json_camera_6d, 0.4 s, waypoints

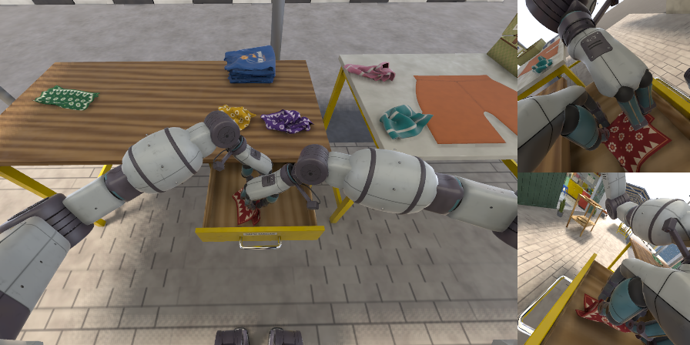R -5 108 679, -14 54 83, -99 -7 -12, 0, tips 22 51 151, 29 71 154, 6 69 153. L -17 36 730, -14 58 81, -99 -7 -12, 0, tips 23 -54 151, 31 -71 154, 6 -66 152. Base. Head 0 56. Camera 1405, 0 -56 -83
{"right": {"position": [-0.005, 0.108, 0.679], "rotation": [0.009, 0.842, -0.540, -0.991, -0.066, -0.119], "gripper": 0.000, "thumb": [0.022, 0.051, 0.151], "index": [0.029, 0.071, 0.154], "middle": [0.006, 0.069, 0.153]}, "left": {"position": [-0.017, 0.036, 0.730], "rotation": [0.010, 0.814, -0.581, -0.990, -0.073, -0.119], "gripper": 0.000, "thumb": [0.023, -0.054, 0.151], "index": [0.031, -0.071, 0.154], "middle": [0.006, -0.066, 0.152]}, "base": [0.000, 0.000, 0.000], "head": [0.001, 0.976]}

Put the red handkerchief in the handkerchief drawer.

{"right": {"position": [0.005, 0.110, 0.682], "rotation": [0.014, 0.844, -0.537, -0.991, -0.060, -0.119], "gripper": 0.000, "thumb": [0.024, 0.071, 0.143], "index": [0.029, 0.054, 0.148], "middle": [0.007, 0.063, 0.150]}, "left": {"position": [-0.008, 0.038, 0.733], "rotation": [0.010, 0.816, -0.578, -0.991, -0.071, -0.117], "gripper": 0.000, "thumb": [0.024, -0.073, 0.143], "index": [0.029, -0.054, 0.147], "middle": [0.007, -0.064, 0.151]}, "base": [0.000, 0.000, 0.000], "head": [0.001, 0.964]}
